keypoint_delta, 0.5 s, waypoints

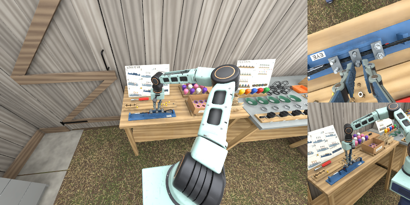R 25 643 551, 0 100 1, -100 0 -3, 18. Base. Camera 725, 0 73 69, 100 0 0

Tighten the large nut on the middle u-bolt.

R493501496481500531519500467 B500500500
